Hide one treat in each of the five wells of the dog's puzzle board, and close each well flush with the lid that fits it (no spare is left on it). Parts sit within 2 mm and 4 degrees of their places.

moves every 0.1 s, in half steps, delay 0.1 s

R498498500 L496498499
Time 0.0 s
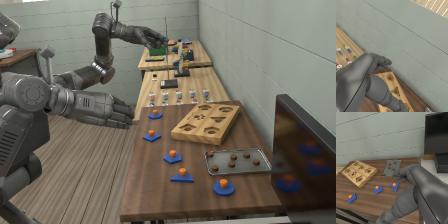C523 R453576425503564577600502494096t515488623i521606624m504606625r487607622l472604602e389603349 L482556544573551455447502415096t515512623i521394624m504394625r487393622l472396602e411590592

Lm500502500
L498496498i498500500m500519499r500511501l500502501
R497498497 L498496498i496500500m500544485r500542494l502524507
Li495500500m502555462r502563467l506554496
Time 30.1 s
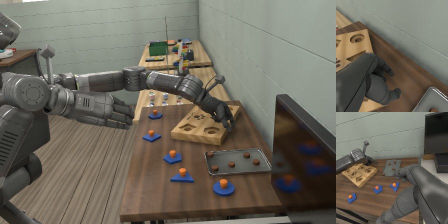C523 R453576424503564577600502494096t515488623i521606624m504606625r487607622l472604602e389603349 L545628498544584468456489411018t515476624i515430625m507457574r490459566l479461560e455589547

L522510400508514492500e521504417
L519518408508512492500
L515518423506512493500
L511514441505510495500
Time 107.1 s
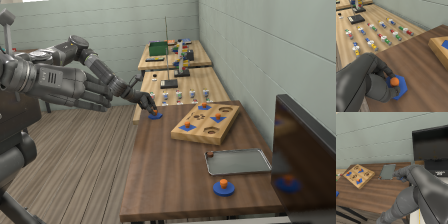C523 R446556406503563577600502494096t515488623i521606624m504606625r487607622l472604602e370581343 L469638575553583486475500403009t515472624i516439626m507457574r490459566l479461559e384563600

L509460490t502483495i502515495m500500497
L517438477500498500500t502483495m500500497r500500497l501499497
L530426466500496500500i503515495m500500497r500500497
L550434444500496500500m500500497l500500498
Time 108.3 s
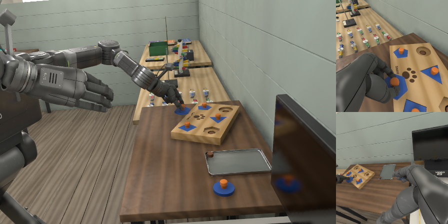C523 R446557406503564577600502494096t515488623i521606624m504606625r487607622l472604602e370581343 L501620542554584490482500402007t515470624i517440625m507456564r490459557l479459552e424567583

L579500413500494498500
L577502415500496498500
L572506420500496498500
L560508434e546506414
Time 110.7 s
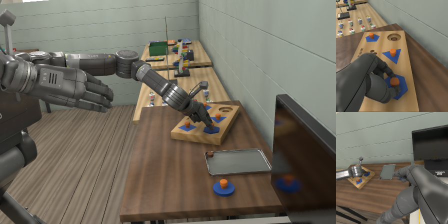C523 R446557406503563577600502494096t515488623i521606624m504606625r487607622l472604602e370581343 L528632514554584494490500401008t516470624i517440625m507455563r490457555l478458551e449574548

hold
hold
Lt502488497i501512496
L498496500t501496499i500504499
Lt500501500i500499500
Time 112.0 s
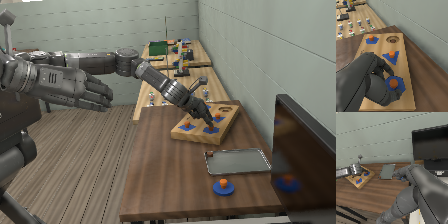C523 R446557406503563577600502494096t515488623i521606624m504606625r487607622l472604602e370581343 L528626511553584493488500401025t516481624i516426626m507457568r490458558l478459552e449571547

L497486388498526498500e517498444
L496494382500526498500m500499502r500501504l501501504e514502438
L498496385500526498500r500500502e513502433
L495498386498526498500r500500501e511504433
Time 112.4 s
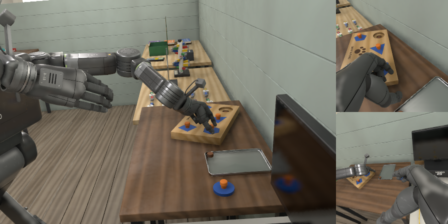C523 R446557406503563577600502494096t515488623i521606624m504606625r487607622l472604602e370581343 L527623489552584484471500404028t515483624i515423626m506457573r490460565l478461558e452570537

L495498386498526498500e507506432
L496496384498526498500e504504429
L498498385498526498500e503504423
L497502387498526498500e499508424
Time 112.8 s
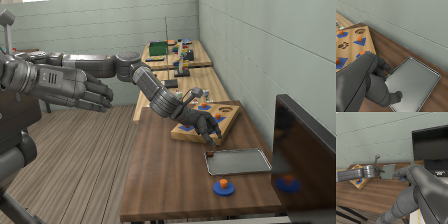C523 R446557406503563577600502494096t515488623i521606624m504606625r487607622l472604602e370581343 L527623464549583474454500411029t515483624i515423626m506456574r490460566l479461559e454571522

L497506388498526498500e496510419
L497516397498524498500
L496530409498522498500
L497538434498518498500
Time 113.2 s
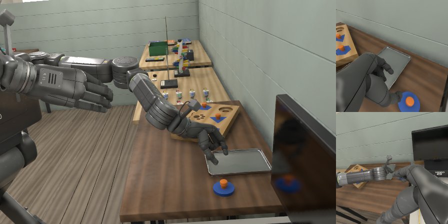C523 R446557406503563577600502494096t515488623i521606624m504606625r487607622l472604602e370581343 L526625441545582465439500421029t515483624i515423626m506456574r490460566l479461559e453573507

L498534456500514498500
L498522481500508500500
L499506496
hold
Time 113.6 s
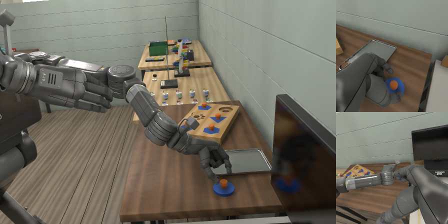C523 R446557405503563577600502494096t515488623i521606624m504606625r487607622l472604602e370581343 L526632430542582461431500428029t515483624i515423626m506456574r490460566l479461559e451577498

hold
hold
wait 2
L501498504
hold
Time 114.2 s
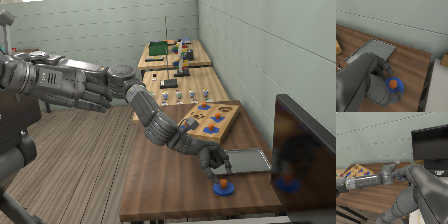C523 R446557405503563577600502494096t515488623i521606624m504606625r487607622l472604602e370581343 L526632430541582460431500428029t515483624i515423626m506456574r490460566l479461559e451577498

L499498504
hold
hold
L501522506t500498501i500503500
L500540510t500492501i500509500
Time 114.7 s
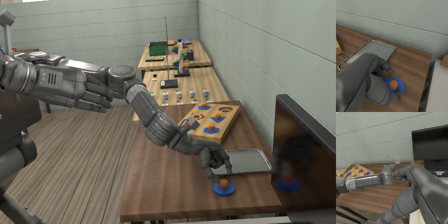C523 R446557405503563577600502494096t515488623i521606624m504606625r487607622l472604602e370581343 L526632430542582460431500428029t515483624i515423626m506456574r490460566l479461559e451577498

L500534508t500488500i500513500
L499510504t500487500i500513500
Lt500488499i500507499
Lt500496500i500507500
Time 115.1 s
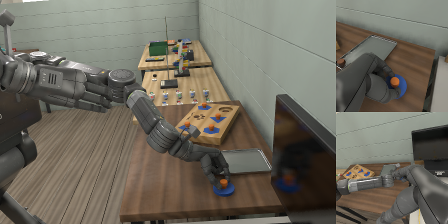C523 R446557405503563577600502494096t515488623i521606624m504606625r487607622l472604602e370581343 L527638431541582460431500428012t515472625i515435626m506456574r490460566l479461559e450581498

Lt500498499i501506499
L499494504t501493497i502513496m500500498r500500498l500500499
L499480504t502485495i503517494m500500497r500500497l501500497e503484503
L499458504t502482494i503516494m500500497e507474506
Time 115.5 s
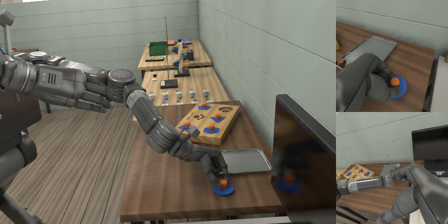C523 R446557406503563577600502494096t515488623i521606624m504606625r487607622l472604602e370581343 L526638431541582461431500428009t515471625i516439626m506456574r490460565l479461559e450581498

L498434508500498500500t502481494i502516494m500500497r500500497l501499497e508464510
L500422518500494500500m500500497r500500497e511462517
L507432551500490500500m500500497l500500498e513464542
L513454585500488500500m500500497r500500497l500500498e513474571
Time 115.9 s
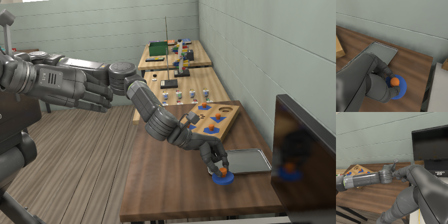C523 R446557405503563577600502494096t515488623i521606624m504606625r487607622l472604602e370581343 L527626432542582461432500426008t515470624i516440625m506456570r490460561l479460555e452574501

L518476609500488500500e511484585
L519490615498488500500m500500497r500499497l500499498e507492586
L518498617500488500500e501496584
L517496615500488500500m500500497l500499498e498496580
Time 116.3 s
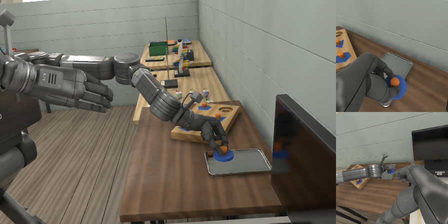C523 R446557406503563577600502494096t515488623i521606624m504606625r487607622l472604602e370581343 L530621452546582465439500421008t515470624i516440625m506456567r490459559l479460553e454570517

L517498613500488500500m500500497r500499498e496498573
L518498611500488500500e490498572
L517498613500488500500e486498571
L517500613500488500500m500499500r499498499l500499500e485498566
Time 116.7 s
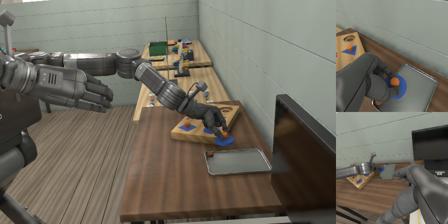C523 R446557406503563577600502494096t515488623i521606624m504606625r487607622l472604602e370581343 L534620475549582469446500416008t515470624i516440625m506456563r490458556l478459551e453569533

L517500613500488500500e484498562
L518496611500488500500e483498556
L518496611500488500500e479498555
L517498613500488500500e481498549
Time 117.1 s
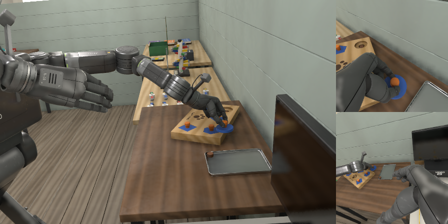C523 R446557406503563577600502494096t515488623i521606624m504606625r487607622l472604602e370581343 L538621499551582473453500412008t515470624i515440625m506455563r490457556l478458551e449569547

L515498612500488500500e479498547
L518496611500488500500e480498541
L517496613500488500500e481500537
L518496611500488500500e485502529
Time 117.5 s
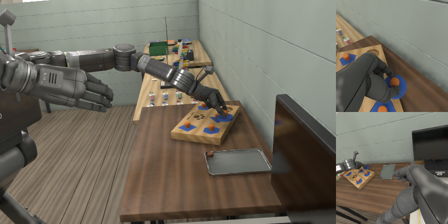C523 R446557406503563577600502494096t515488623i521606624m504606625r487607622l472604602e370581343 L542621522553582477461500408008t515470624i515440625m506455563r490457556l478458551e445568557

L516498610500488500500e484502527
L516500608500488498500e487502522
L517504606500488498500
L516506602502488500500
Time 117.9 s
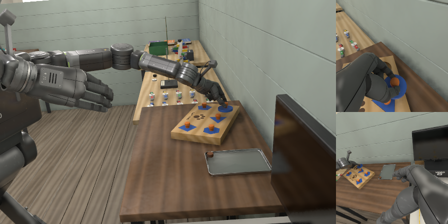C523 R446557406503563577600502494096t515488623i521606624m504606625r487607622l472604602e370581343 L546621545555582481469499405008t515470624i515440625m506455563r490457556l478458551e442568563

L511508585502490500500
L508510565500492500500
L504512536
L499514512
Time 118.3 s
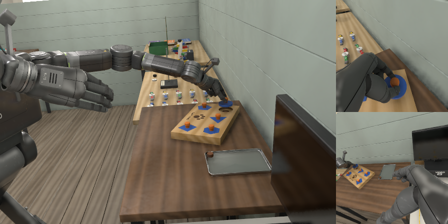C523 R446557406503563577600502494096t515488623i521606624m504606625r487607622l472604602e370581343 L550623563555582486475500403008t515470624i515440625m506455563r490457556l478458551e441570564

L497510497
hold
hold
hold
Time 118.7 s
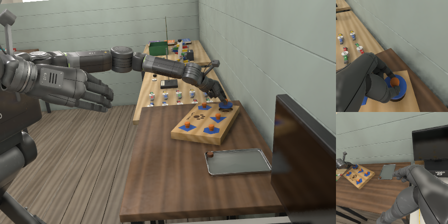C523 R446557406503563577600502494096t515488623i521606624m504606625r487607622l472604602e370581343 L550626565556582486476500403008t515470624i515440625m506455563r490457556l478458551e441572564

hold
hold
hold
L497494495
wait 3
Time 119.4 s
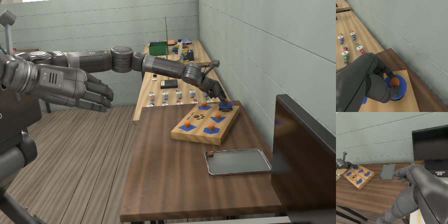C523 R446557406503563577600502494096t515488623i521606624m504606625r487607622l472604602e370581343 L550626564556582486476500403008t515470624i515440625m506455563r490457556l478458551e441572564

L498506500
L498518502
L498522502
L498520500
L498514498
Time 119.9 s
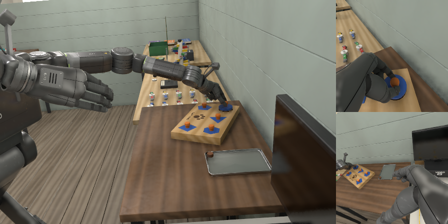C523 R446557406503563577600502494096t515488623i521606624m504606625r487607622l472604602e370581343 L550629565556582486476500403008t515470624i515440625m506455563r490457556l478458551e441573563

L498512500
L496506499
hold
hold
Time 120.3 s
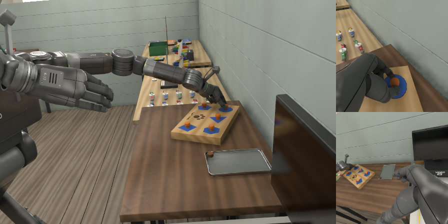C523 R446557406503563577600502494096t515488623i521606624m504606625r487607622l472604602e370581343 L550632564556582486476500403008t515470624i515440625m506455563r490457556l478458551e441575562

hold
L498496500t501486496i502512496
Lt501495499i501504499
L498494500t500501500i500499500
Li500499500
L498492500t500502500i500499500
L498490500t500502500i499498500
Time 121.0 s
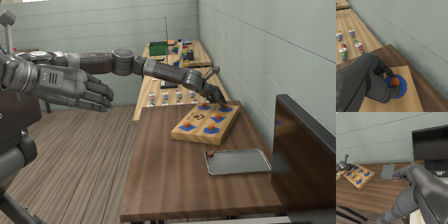C523 R446557406503563577600502494096t515488623i521606624m504606625r487607622l472604602e370581343 L550632564556582486476500403011t515472624i516437626m506455563r490457556l478458551e441574562

L498476498t500506500i499493500m500501502r500501501l500501501e500484502
L495462497t500511500i500488500m500500502l500500503
L488444489500502498500t500515500i500484500m500501504r500502506l500501504
L478434479498506498500t500514500i500485500m500502508r500501504l501502506
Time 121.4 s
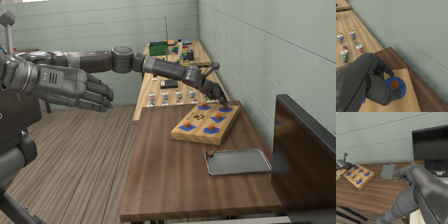C523 R446557406503563577600502494096t515488623i521606624m504606625r487607622l472604602e370581343 L549627564556582486476500403023t515480624i515428626m506455565r490458557l478458553e441572563

L466430459497510495500t500508500m500501508r500502507
L452438442497512495500r500501505l501500502
L442446429497512495500m500500503r500501504l500500502
L437454424498512498500e475482529
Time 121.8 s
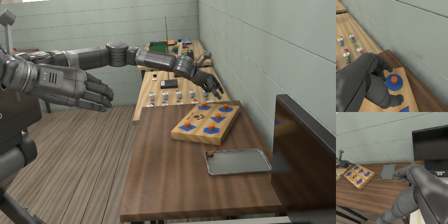C523 R446557406503563577600502494096t515488623i521606624m504606625r487607622l472604602e370581343 L542614555557580481469499405039t515491624i515416626m506456573r490460565l478460558e436567571

L436458422497512497500m500500501r500500501e481482522
L438458422497512497500l501501501
L436460422497512495500
L437460424497512495500
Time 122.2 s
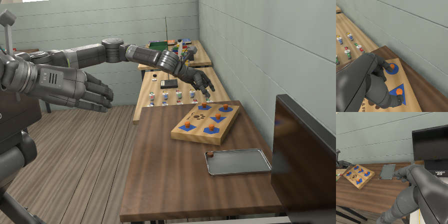C523 R446557406503563577600502494096t515488623i521606624m504606625r487607622l472604602e370581343 L530606539557578475462498408039t515491624i515416626m506457574r490460566l478461560e431564577

L440462429497510497500
L449464437498510498500
L459472447498508498500
L468478460498506500500
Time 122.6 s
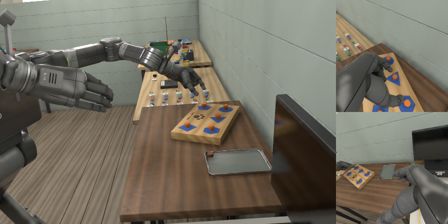C523 R446557406503563577600502494096t515488623i521606624m504606625r487607622l472604602e370581343 L518599525558576470455498411039t515491624i515416626m506457574r490460566l479461560e429563578

L482488480498504500500
hold
L496498499
hold
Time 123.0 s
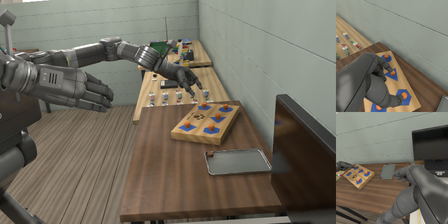C523 R446557406503563577600502494096t515488623i521606624m504606625r487607622l472604602e370581343 L516597521557575468453498412039t515491624i515416626m506457574r490460566l479461560e430563578

hold
hold
hold
hold
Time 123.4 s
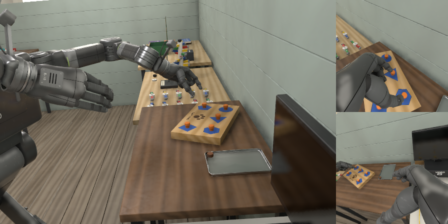C523 R446557406503563577600502494096t515488623i521606624m504606625r487607622l472604602e370581343 L515597521557575468453497412039t515491624i515416626m506457574r490460566l479461560e430563578

hold
hold
hold
hold
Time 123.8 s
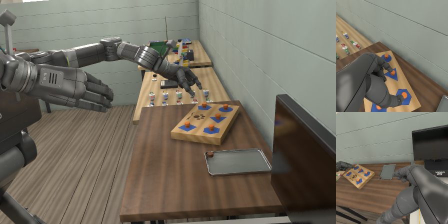C523 R446557406503563577600502494096t515488623i521606624m504606625r487607622l472604602e370581343 L515597521557575468453497412039t515491624i515416626m506457574r490460566l479461560e430563578

done
